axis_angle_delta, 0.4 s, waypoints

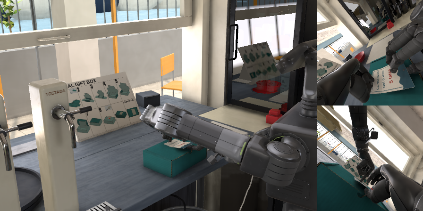R 483 -74 97, 83 -15 -54, 55 -2 84, 17, tips 16 31 123, 21 63 125, 3 63 125, -13 62 121, -27 62 110. L 580 -81 87, 6 -27 -96, -22 93 -28, 0, tips 21 -44 80, 17 -47 124, 6 -43 75, -10 -40 66, -22 -38 60. Base. Camera -267 1144 729, 56 -77 -31, -81 -59 -2

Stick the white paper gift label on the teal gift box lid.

right position: 0.1 0.1 0.2; rotation: -0.20 0.88 0.43 0.1; gripper: 2.5; thumb: -0.1 -0.7 0.1; index: 0.0 0.1 0.0; middle: 0.0 0.1 0.1; ring: 0.0 0.2 0.0; little: 0.0 0.4 0.0
left position: 0.0 0.0 -0.4; rotation: 1.00 0.02 0.03 0.3; thumb: 0.0 -0.1 0.0; index: -0.1 -0.5 0.1; middle: 0.0 0.1 0.0; ring: 0.0 0.0 0.0; little: 0.0 0.0 0.0
base: 0.0 0.0 0.0
